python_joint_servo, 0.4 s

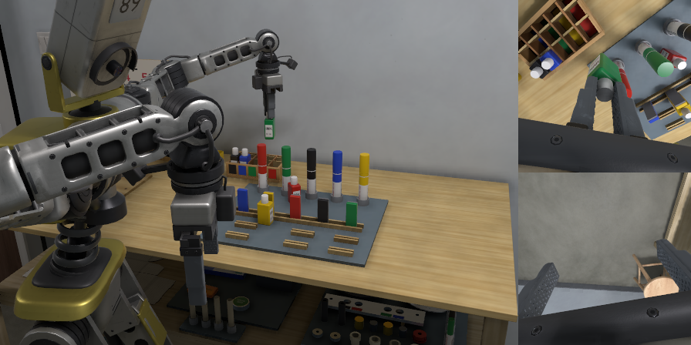R joints 9 110 12 120 118 -98 32, 301 -364 1127, 0 0 -100, 0 100 0, 110. L joints 90 88 -73 78 -93 106 12, 348 589 1057, 0 -1 -100, 38 -92 1, 18. Torso joints 425. Base. Camera 423 -987 1524, -7 92 -38, 100 6 -4
right.servo_j([0.162, 1.914, 0.217, 2.089, 2.062, -1.717, 0.565])
right.gripper.move(0.110)
left.servo_j([1.566, 1.534, -1.269, 1.353, -1.628, 1.859, 0.202])
left.gripper.move(0.018)
torso.move(0.425)
base.move(0.000, 0.000, 0.000)

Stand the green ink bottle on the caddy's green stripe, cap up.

right.servo_j([0.161, 1.915, 0.217, 2.089, 2.062, -1.716, 0.565])
left.servo_j([1.452, 1.655, -1.352, 1.259, -1.591, 1.667, -0.143])
left.gripper.move(0.010)
